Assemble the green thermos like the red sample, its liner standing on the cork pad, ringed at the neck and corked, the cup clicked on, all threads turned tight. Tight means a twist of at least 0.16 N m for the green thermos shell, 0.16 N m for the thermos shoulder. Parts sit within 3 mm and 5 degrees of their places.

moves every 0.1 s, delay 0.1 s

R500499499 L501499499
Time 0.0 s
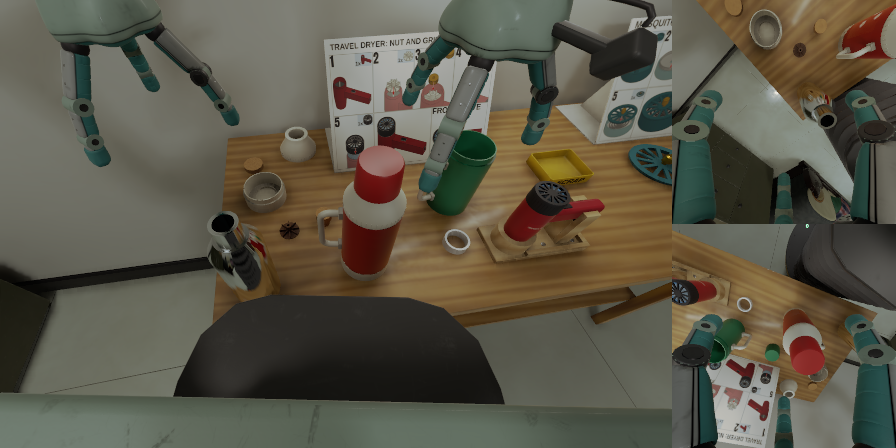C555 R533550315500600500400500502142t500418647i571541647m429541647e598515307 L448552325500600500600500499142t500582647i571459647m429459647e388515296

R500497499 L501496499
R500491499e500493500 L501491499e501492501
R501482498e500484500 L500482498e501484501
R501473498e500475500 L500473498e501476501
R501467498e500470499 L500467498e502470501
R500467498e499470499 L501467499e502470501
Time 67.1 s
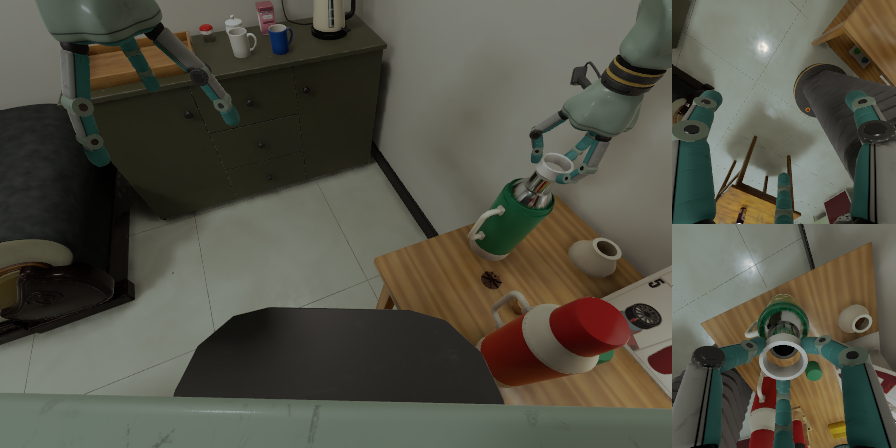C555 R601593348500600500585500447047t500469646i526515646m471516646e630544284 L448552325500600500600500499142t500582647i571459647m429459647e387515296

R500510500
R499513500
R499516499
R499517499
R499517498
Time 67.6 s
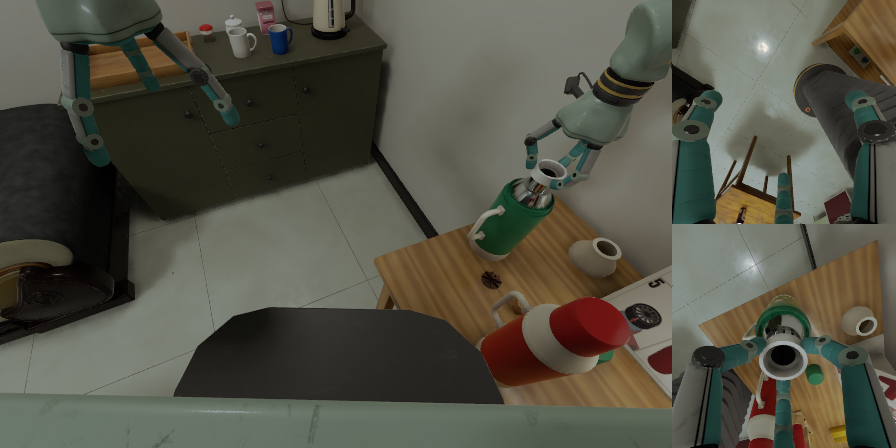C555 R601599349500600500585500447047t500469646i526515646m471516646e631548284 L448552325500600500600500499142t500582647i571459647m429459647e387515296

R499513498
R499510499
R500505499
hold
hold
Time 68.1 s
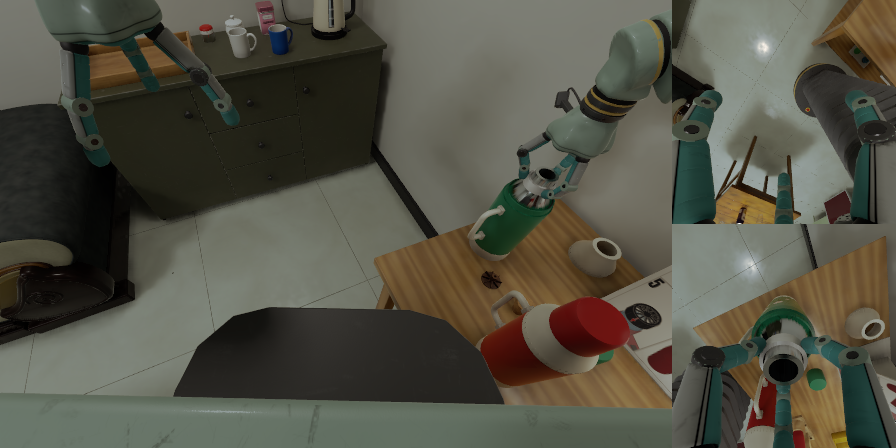C555 R601604349500600500585500447047t500469646i526515646m471516646e631550284 L448552325500600500600500499142t500582647i571459647m429459647e387515296

hold
hold
hold
hold
hold
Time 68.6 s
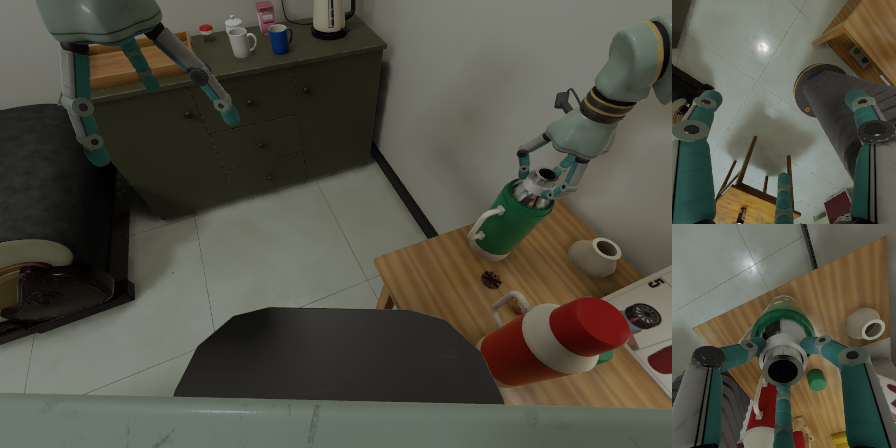C555 R601604349500600500585500447047t500469646i526515646m471516646e631550284 L448552325500600500600500499142t500582647i571459647m429459647e387515296

Rt500505498i493496498m507496498
R500499498t500499500i499500500m501500500
R500498498t500499500i501501500m499501500
R500496498t500498500i502501500m498501500
R499488499t500497500i503502500m497502500
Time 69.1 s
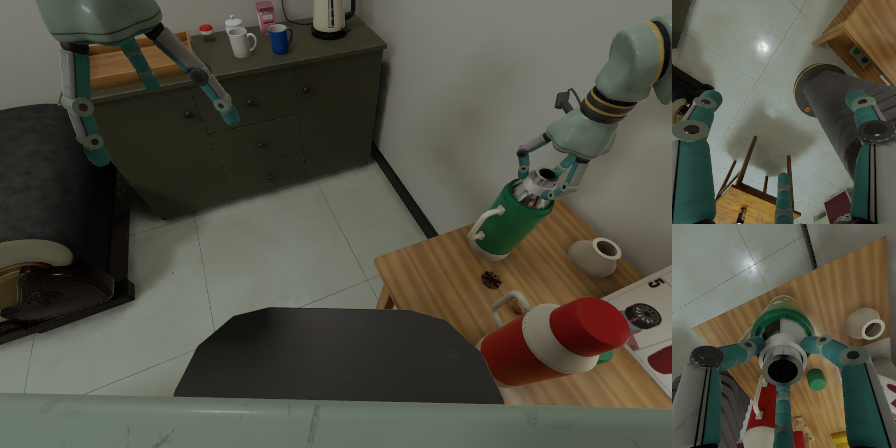C555 R601604348500600500585500447051t500467646i528516647m469517646e631550284 L448552325500600500600500499142t500582647i571459647m429459647e387515296

R500478499t500492500i508505500m494504500
R505467500t500484500i515509500m487508500
R514465500500501499500t500478500i520512500m481511500
R532478501500503499500t500475500i523513500m478513500
R549498501500505500500t500474500i523513500m477514500
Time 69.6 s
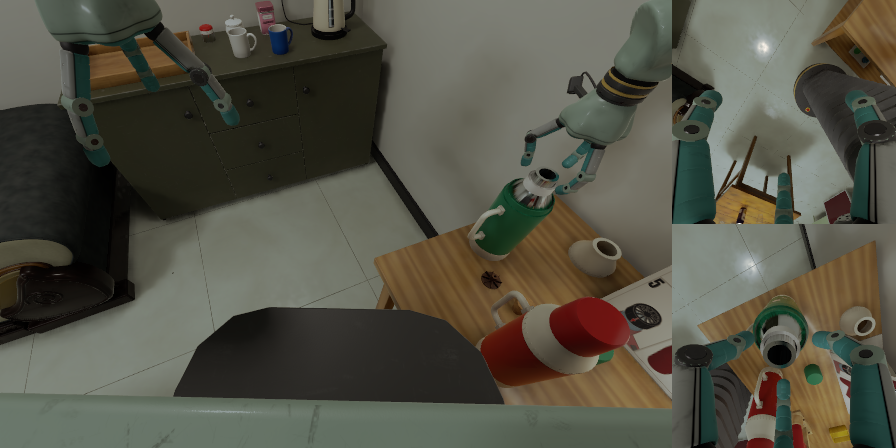C555 R603596349500600500585500447083t500450646i542524647m457524647e631545284 L448552325500600500600500499142t500582647i571459647m429459647e387515296

R560520499500508500500t500483500i516509499m485509499
R563535495500510500500m493505499
R561545489500512499500 L500499499
R557549485500513499500
R554551482501513500500
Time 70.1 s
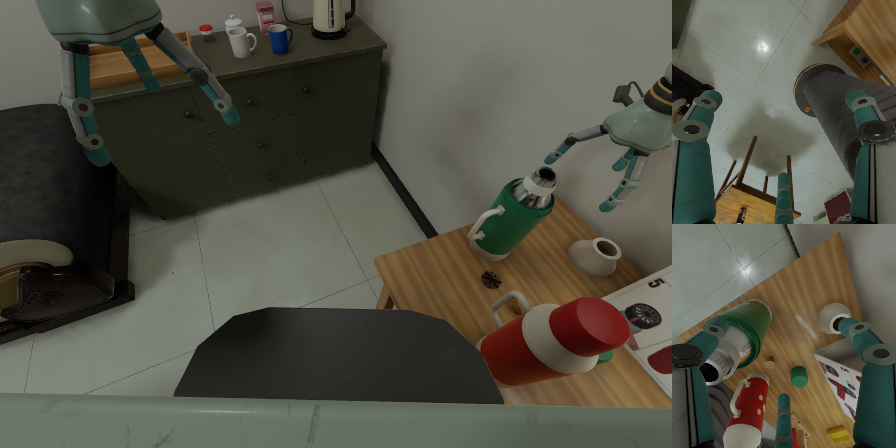C555 R626603348500600500578500437134t500425647i565537647m435538646e634548278 L448552325500600500600500499142t500582647i571459647m429459647e387515296

R552552481501513500500
R550554481501512500500
R548555481500511499500
R543552483500509499500
R538548486500507499500
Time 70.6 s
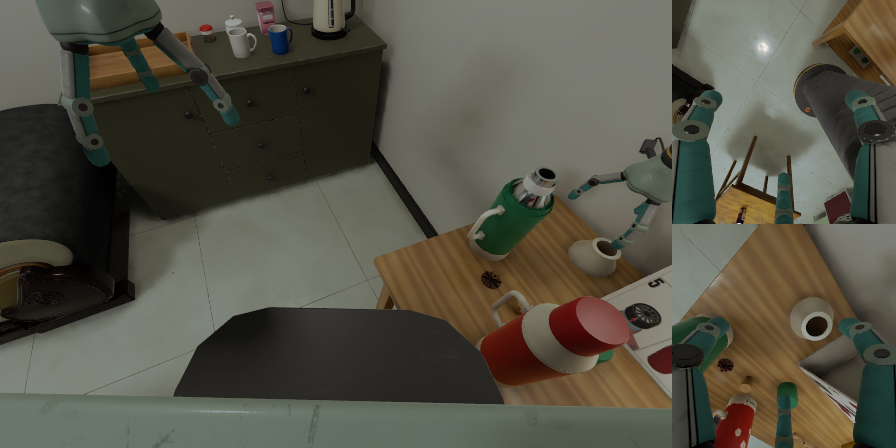C555 R649626341499600500565500424134t500425647i565537646m435538646e637558272 L447552325500600500600500499142t500582647i571459647m429459647e387515296

R529539490
R521530493
R512518495
R506509497
hold
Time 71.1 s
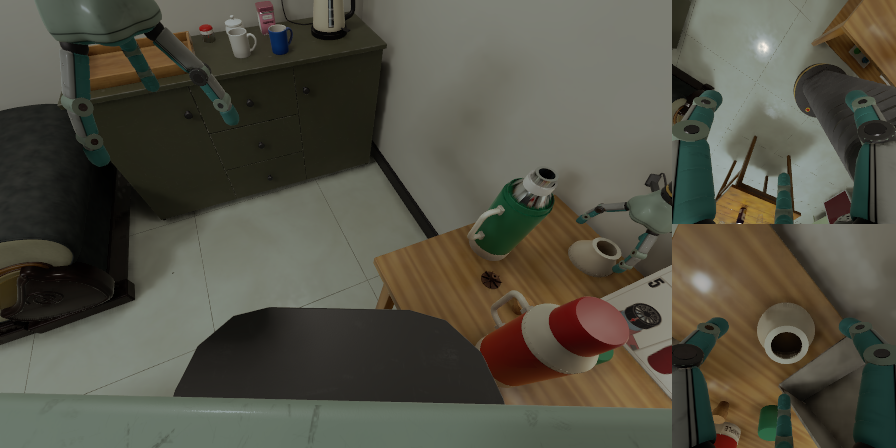C555 R661643337500600499560500420134t500425647i565537646m435538646e635565274 L447552325500600500600500499142t500582647i571459647m429459647e387515296

hold
hold
hold
hold
hold
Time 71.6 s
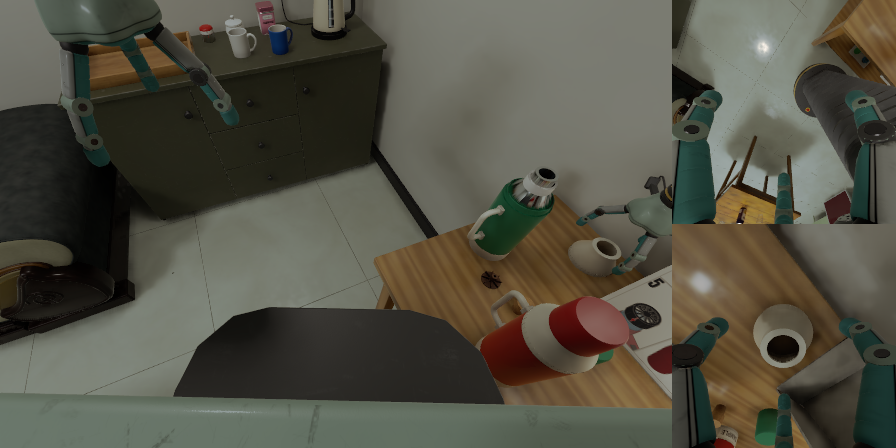C555 R662644337500600500560500420134t500425647i565537646m435538646e635566274 L447552325500600500600500499142t500582647i571459647m429459647e387515296

R498497499
hold
hold
hold
R498509497t500505500i496498500m504497500
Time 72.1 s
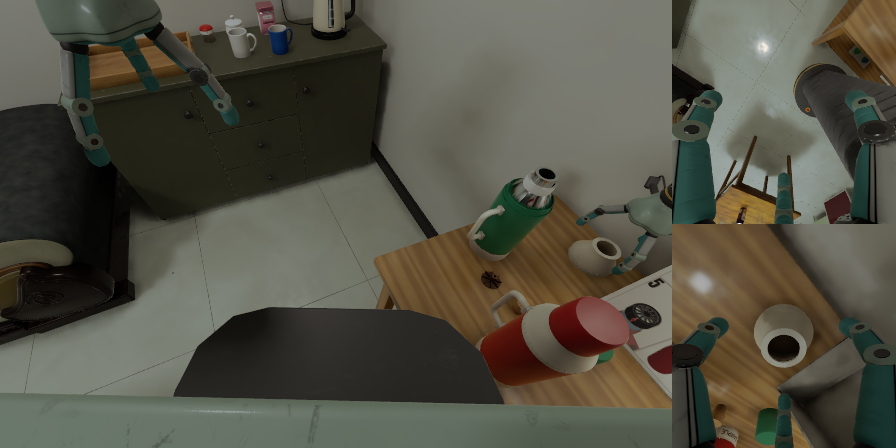C555 R662644337500600500560500420134t500425647i565537646m435538646e635566274 L447552325500600500600500499142t500582647i571459647m429459647e387515296

R498520497t500506500i495497500m505497500
R498528497i495497500m505497500
R498528498501500500500t500502500i495497500m505497500
R498525499t500501500i495497500m505497500
R498522498t500502500i495497500m505497500
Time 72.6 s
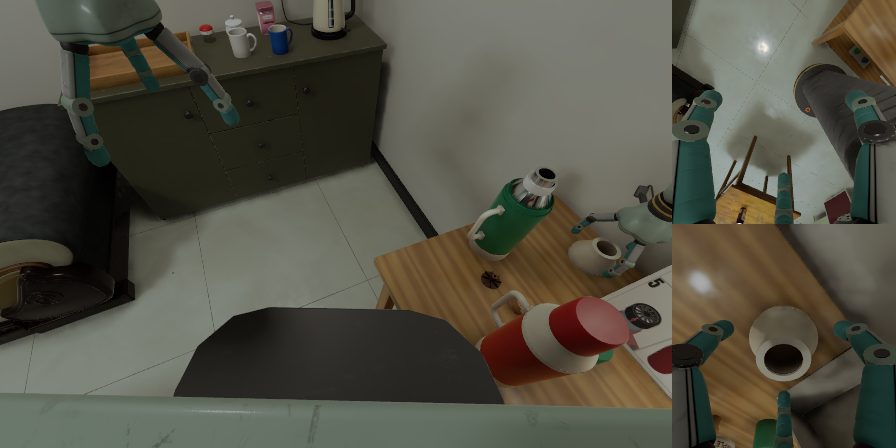C555 R662652337500600500560500420121t500431647i559534646m441534646e633570276 L447552325500600500600500499142t500582647i571459647m429459647e387515296

R499517499t500503500i495497500m505497500
R499513499t500504500i495497500m505497500
Rt500504500i495497500m505497500
Rt500504500i495497500m505497500
Rt500504500i495497500m505497500
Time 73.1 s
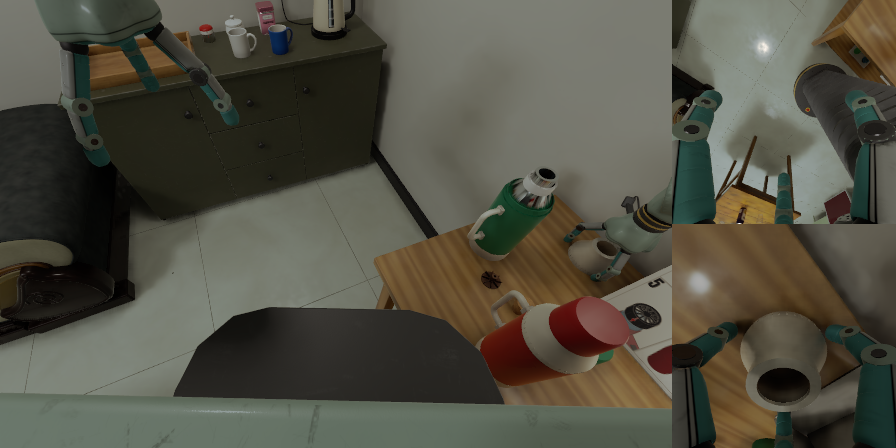C555 R662660336500600500560500420106t500435647i551529646m449530646e631575278 L447552325500600500600500499142t500582647i571459647m429459647e387515296

R499498498t500504500i495497500m505497500
Rt500505500i499500500m501500500
Rt500505500
Rt500507500i489494500m511494500
Rt500522499i469482494m531482494
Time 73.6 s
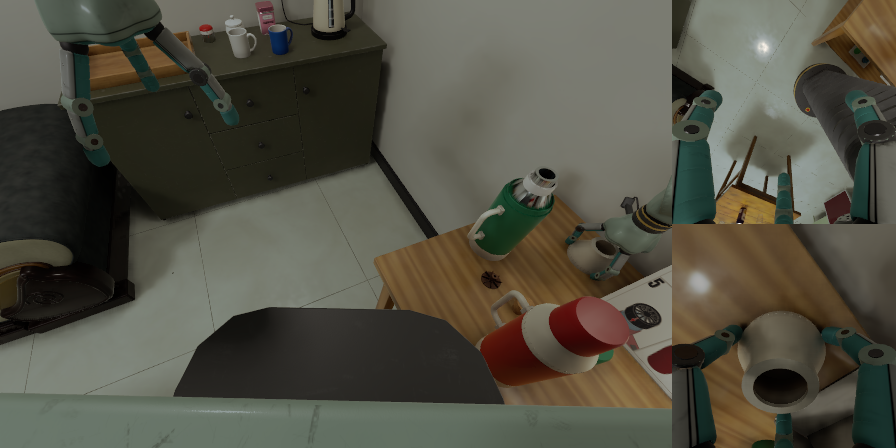C555 R662660336500600500560500420097t500441647i548528646m452528646e631575278 L447552325500600500600500499142t500582647i571459647m429459647e387515296

Rt500537493i454473482m546473482
R498498499t500542491i450472478m549471478
Rm549472478
hold
R498492499
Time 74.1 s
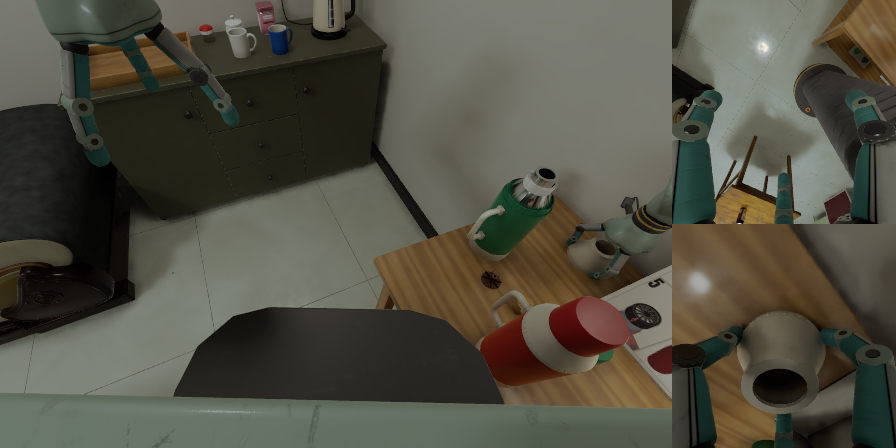C555 R662661336500600500560500420092t500443646i545526646m455526646e631575278 L447552325500600500600500499142t500582647i571459647m429459647e387515296

R499482498
R497466498500497500500
R493451498500490500500
R486438498500480500500
R479431497500469500500
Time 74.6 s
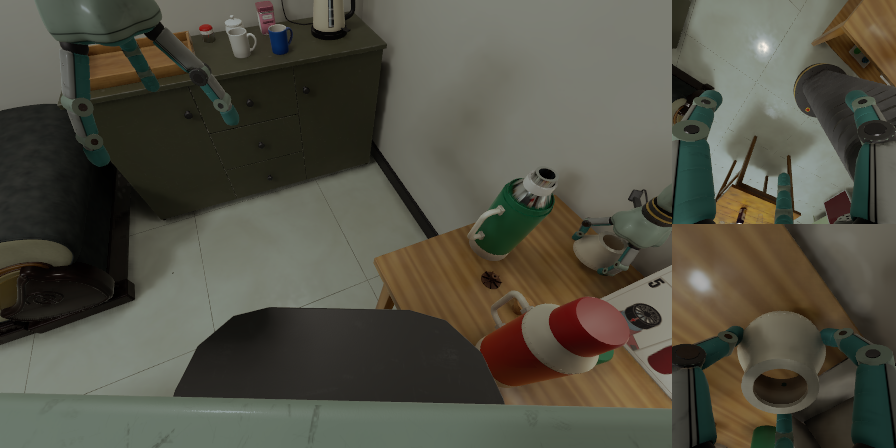C555 R661652336500600500563500422091t500443646i545526646m455526646e634569274 L447552325500600500600500499142t500582647i571459647m429459647e387515296

R474429497500460500500
R471432497499455500500
R471436497499453500500
R470440498499452500500
R471443498500452500500
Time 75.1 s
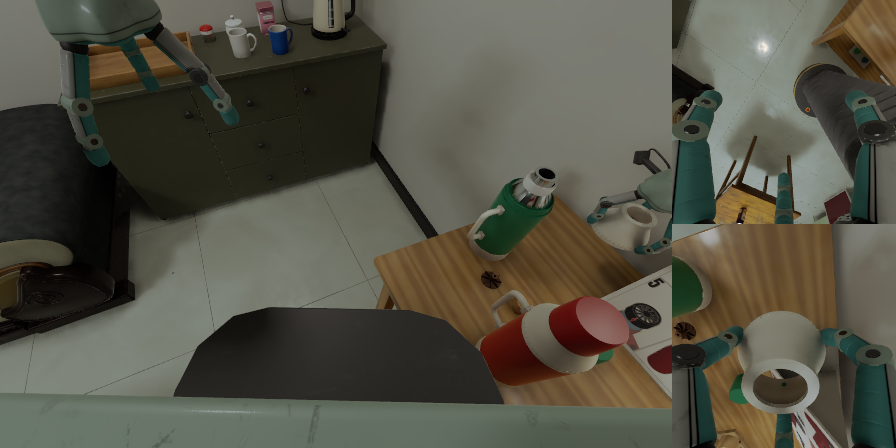C555 R650621336500600500597500474091t500443646i545526646m455526646e640554265 L447552325500600500600500499142t500582647i571459647m429459647e387515296

R470445499500451500500
R469446499500452500500
R468446500499452500500
R465448504499452500500
R460451509499451500500
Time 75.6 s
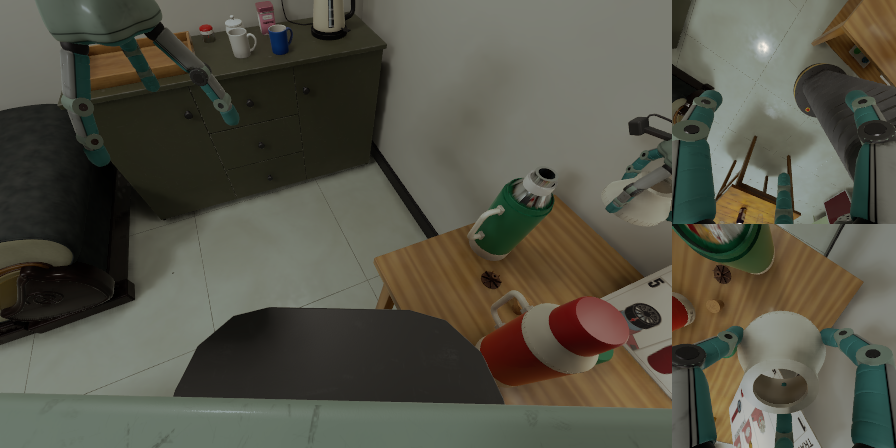C555 R639601336500600501593499537091t500443646i545526646m455526646e640547264 L447552325500600500600500499142t500582647i571459647m429459647e387515296

R454462514500454500500
R449478518500458500500
R446493520500463500500e484481529
R444504520499469500500e481480532
R445508519500475500500e481485531
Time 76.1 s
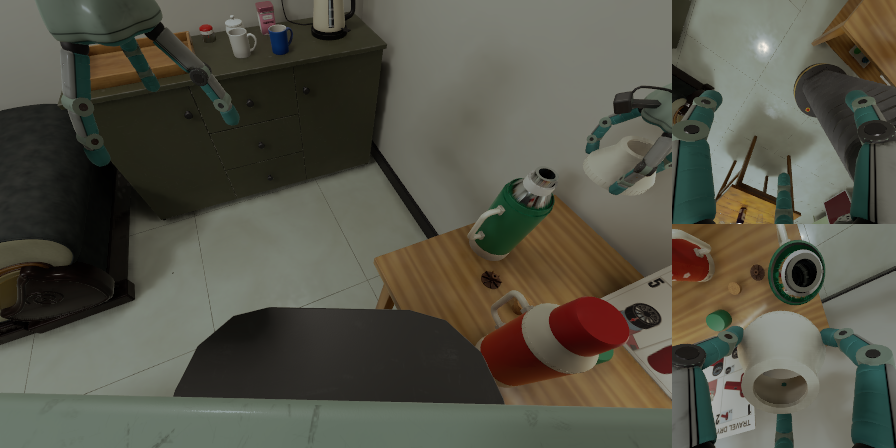C555 R620588342500600500551500586091t500443646i545526646m455526646e636540273 L448552325500600500600500499142t500582647i571459647m429459647e387515296

R453510516500484500500e483495528
R463511512e486500523
R477508507e490501516
R487505502e494502510
R495501500
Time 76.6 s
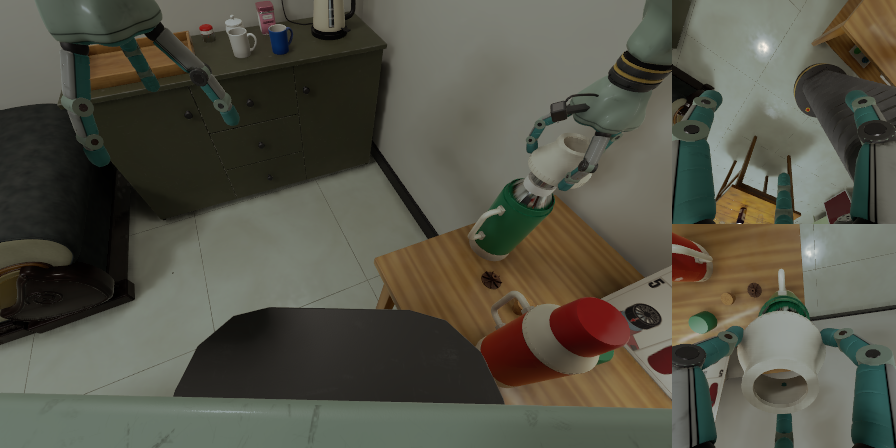C555 R602592348501600500530500595091t500443646i545526646m455526646e630536283 L448552325500600500600500499142t500582647i571459647m429459647e387515296

hold
hold
hold
R500509499
R500519498
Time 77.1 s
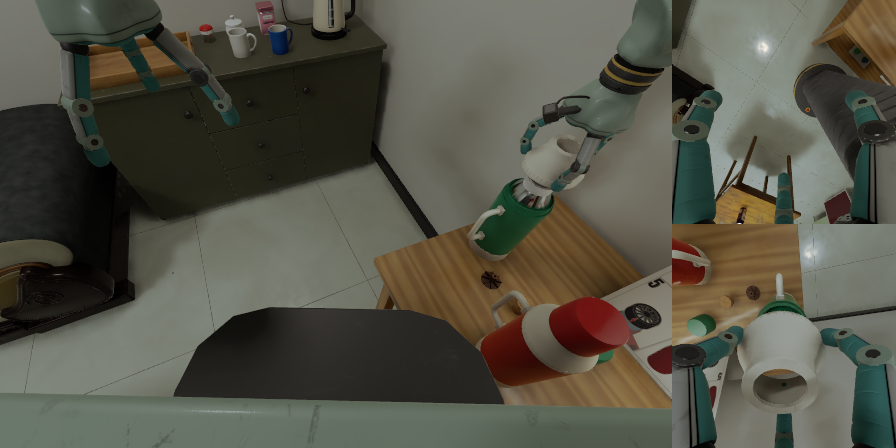C555 R601593349500600500530500595091t500443646i545526646m455526646e630536284 L448552325500600500600500499142t500582647i571459647m429459647e387515296

R500529498
R500532498
R500530499
R500525499
R499517499
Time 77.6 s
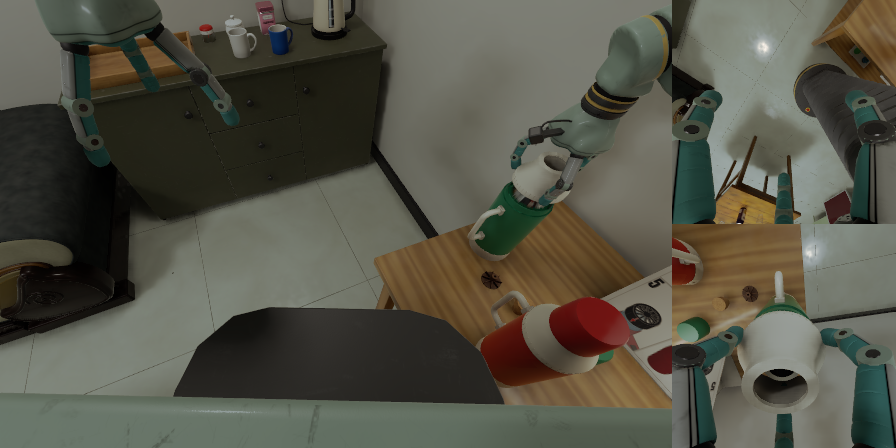C555 R601604349500600500530500595091t500443646i545526646m455526646e630542284 L448552325500600500600500499142t500582647i571459647m429459647e387515296

R499512498
R499509498
R500507499
R500505499
hold
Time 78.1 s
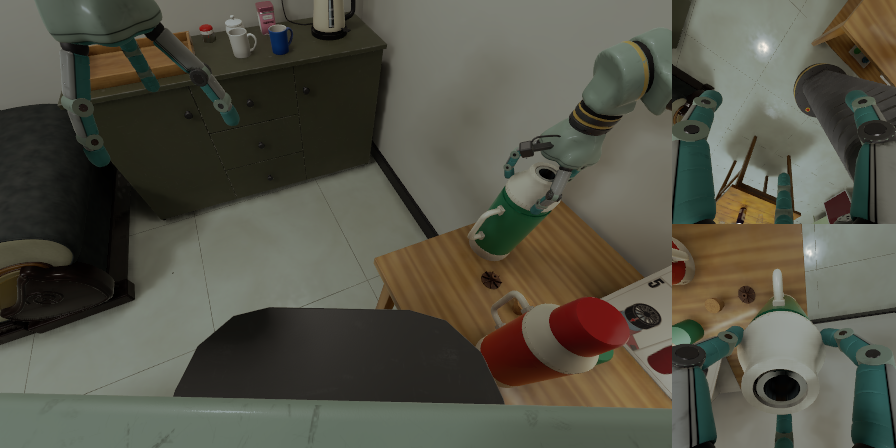C555 R601610349500600501530499595091t500443646i545527646m455527646e631544285 L448552325500600500600500499142t500582647i571459647m429459647e387515296

hold
R500505498499500501500
hold
hold
R500500498
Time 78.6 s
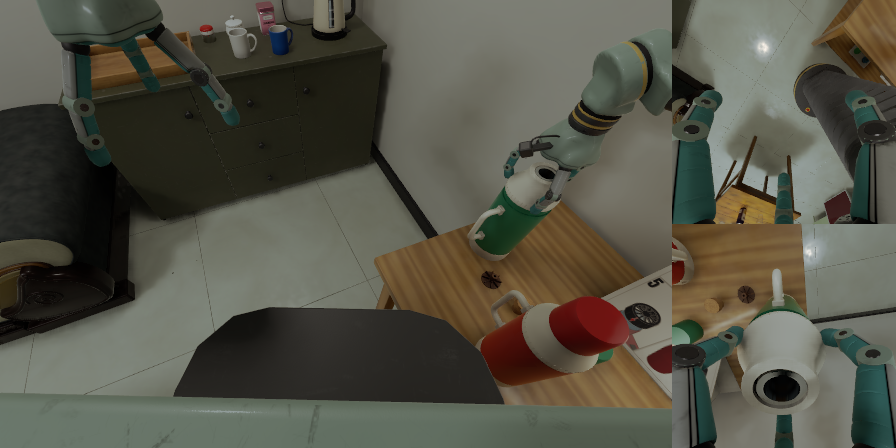C555 R601610349500600501530499595091t500443646i545527646m455527646e631545285 L448552325500600500600500499142t500582647i571459647m429459647e388515297

R501496498
hold
R501497499
R501500498
R500503498
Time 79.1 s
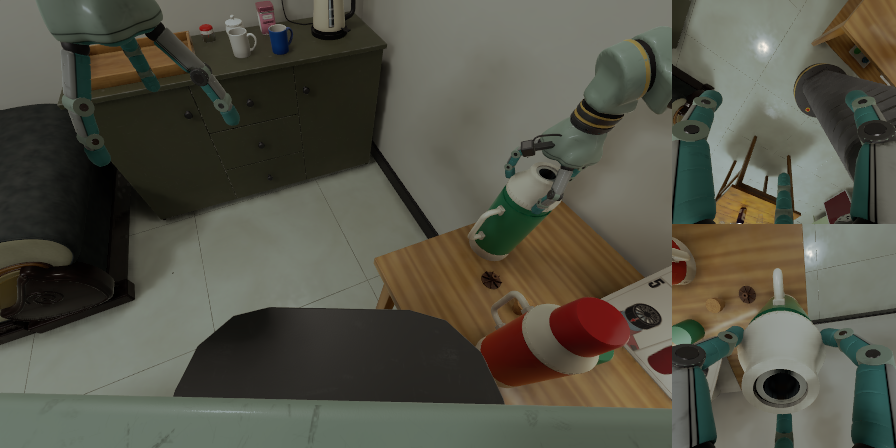C555 R601609349500600500530500595091t500443646i545527646m455527646e630544284 L448552325500600500600500499142t500582647i571459647m429459647e387515296

R499504498
R499502499
hold
hold
R500503499500512499500
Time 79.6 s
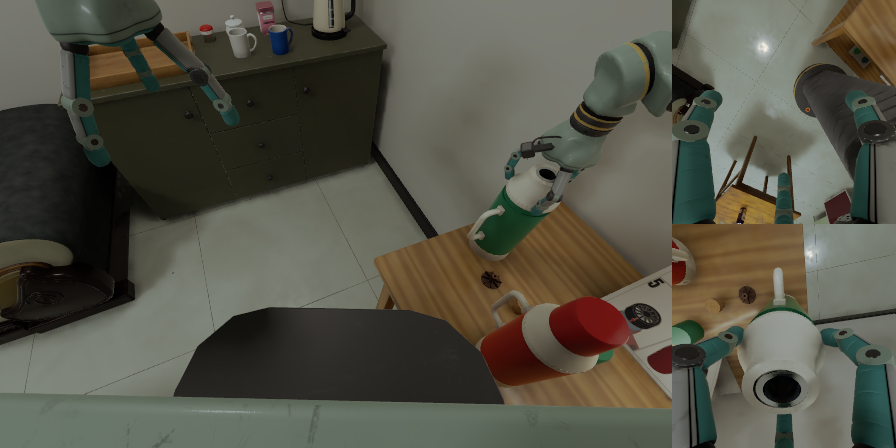C555 R601610349499600500530500595091t500443646i545527646m455527646e631545284 L448552325500600500600500499142t500582647i571459647m429459647e387515296

R500505499500526499500
R501506498500546499500
R501506498500560499500
R501504497500570500500
R501505497500573500500
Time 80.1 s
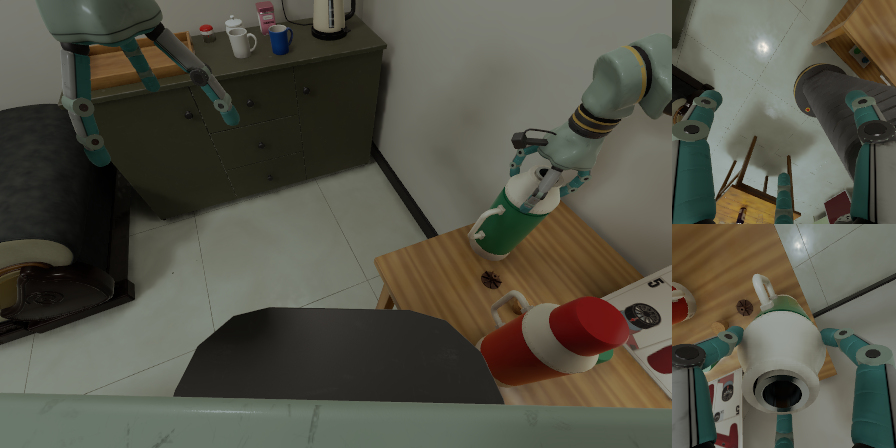C555 R602611349500600500567500574091t500443646i545527646m455527646e631547285 L448552325500600500600500499142t500582647i571459647m429459647e387515297

R501505497500574500500
R501505497500574500500
R500504497500574500500
R500505497499574500500
R500505497499574500500
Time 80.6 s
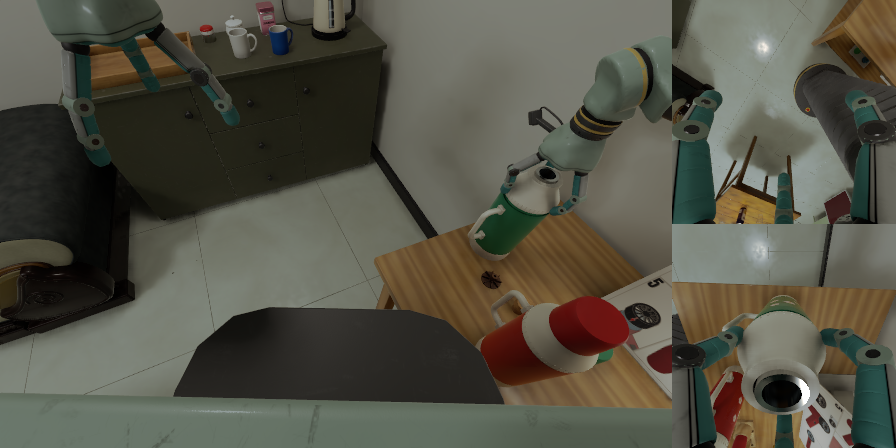C555 R602612348500600500594500467091t500443646i545527646m455527646e632551284 L448552325500600500600500499142t500582647i571459647m429459647e388515297

R499505497499574500500
R499505497500574500500
R499504498500574500500
R499504498500574500500
R498505498499574500500
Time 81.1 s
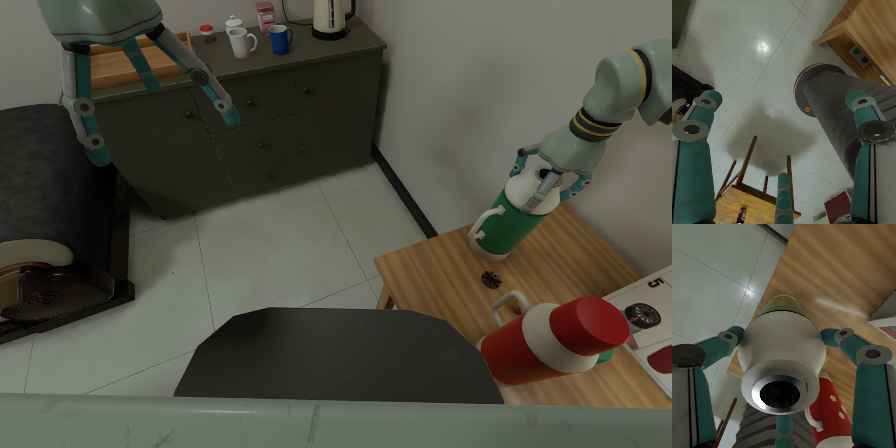C555 R602612348500600501527501404091t500443646i545527646m455527646e632554283 L448552325500600500600500499142t500582647i571459647m429459647e388515297

R498505499499574501500
R498505499500574501500
R499505499500574501500
R499504500499574500500
R499504500499574501500
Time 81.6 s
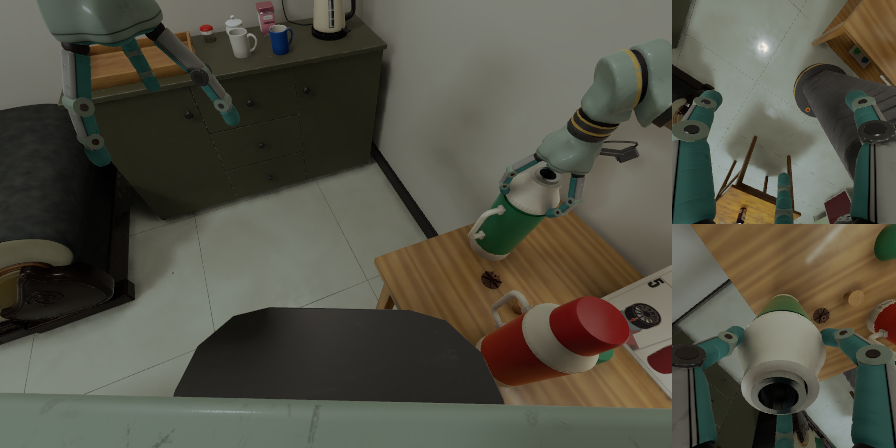C555 R601612348500600501428500431091t500443646i545527646m455527646e631559284 L448552325500600500600500499142t500582647i571459647m429459647e388515297

R499505500499574501500
R500505500500574500500
R500505500500574500500
R500505500500574501500
R501505500500574501500
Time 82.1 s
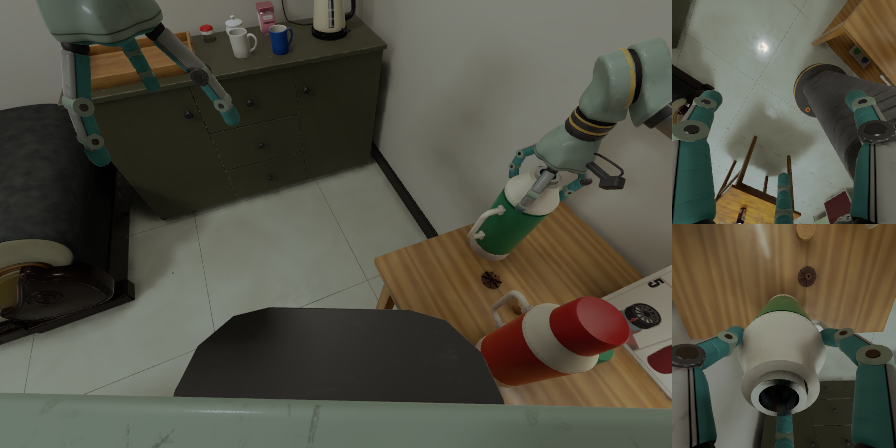C555 R601612348500600500405500530091t500443646i545527646m455527646e630564285 L448552325500600500600500499142t500582647i571459647m429459647e388515297

R501504500500574501500
R501504500500574500500e492521504
R502505500500574500500
R502505499500570501500
R501504499500550501500
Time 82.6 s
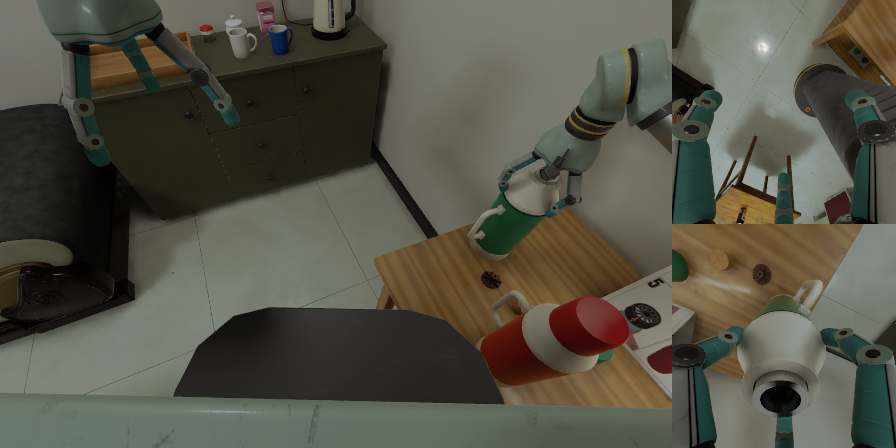C555 R601612349500600500481500598091t500443646i545527646m455527646e628570286 L448552325500600500600500499142t500582647i571459647m429459647e387515297

R501504499500527500500
R500504499
hold
hold
R500502499t500531495i461477487m539477487
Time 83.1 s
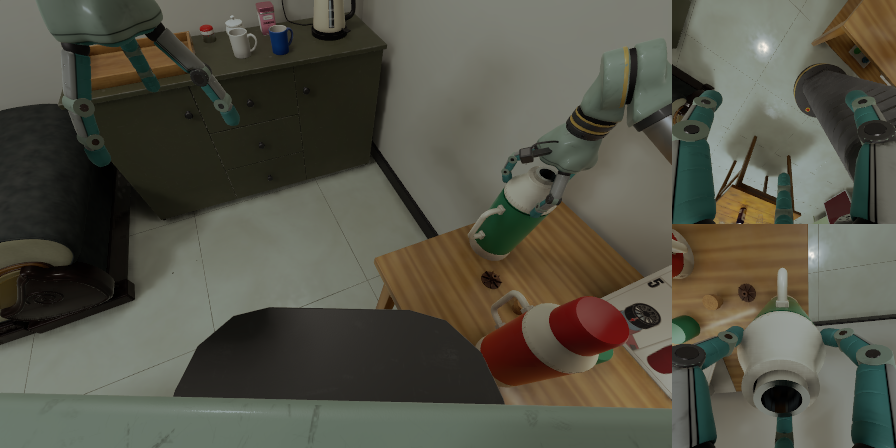C555 R601612349500600500525500597091t500443646i545527646m455527646e627573286 L448552325500600500600500499142t500582647i571459647m429459647e388515297

R500500499t500511500i486492499m514492499
R500499499500497500500t500499500i501500500m499500500
R500499499500491500500t500498500i501501500m498501500
R499499498501471500500t500497500i502501500m498502500e503490500
R499499497501451500500t500497500i503502500m497502500
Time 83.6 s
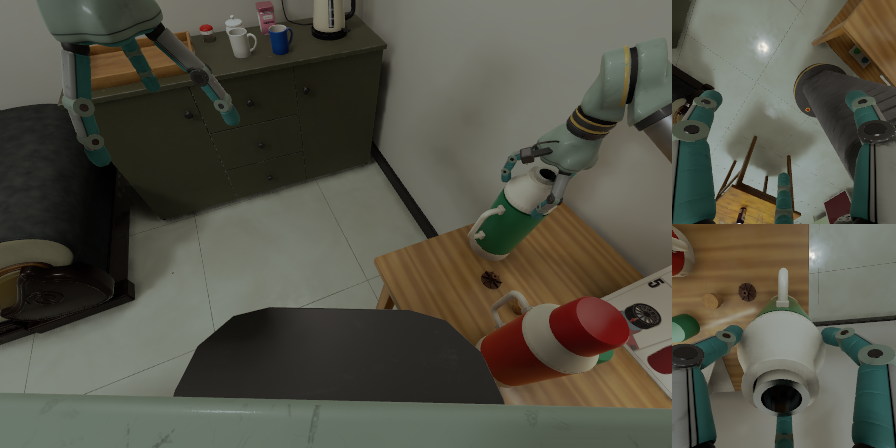C555 R601612349500600500522500598096t500441646i547528646m453528646e627572286 L448552325500600500600500499142t500582647i571459647m429459647e387515296

R499498497501435500500t500491500i511506500m491505500
R499498497500429500500t500494500i510505500
R499498497500428499500t500498500i506503500
R499498498500428499500i501500500
R499498498500428500500
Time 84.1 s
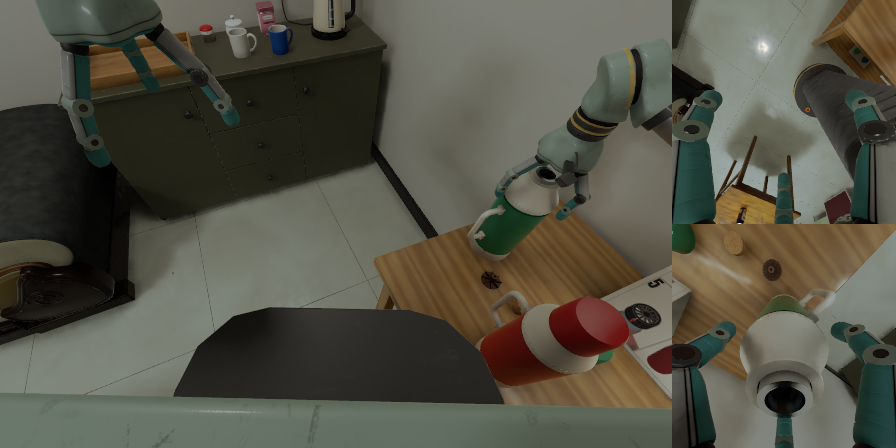C555 R601612348500600500440500580116t500433646i557533647m445533646e629566284 L448552325500600500600500499142t500582647i571459647m429459647e387515296

R500498499500427500500m499500500
R500499499500427500500
R499499499500427500500
R499499498500428500500
R499498498500428500500
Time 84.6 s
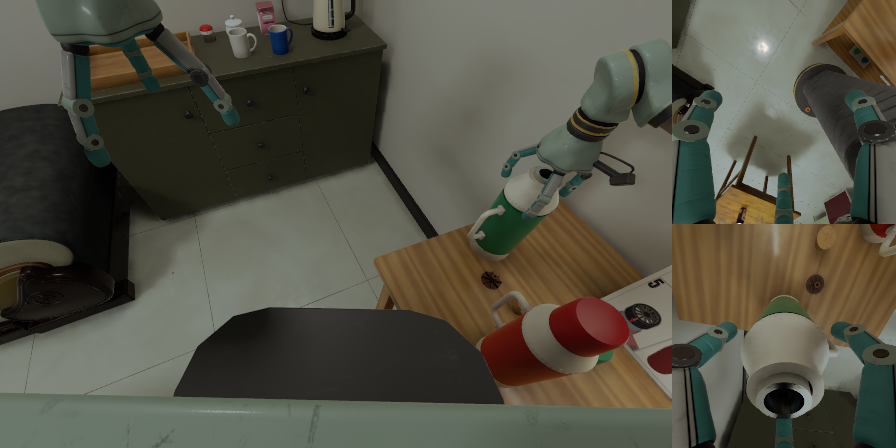C555 R601612348500600500403500476115t500434646i557533647m444533646e630559284 L448552325500600500600500499142t500582647i571459647m429459647e387515296

R500498499501428500500
R500498499501427500500
R499498499501427500500
R499498499500427500500
R499498499500428499500
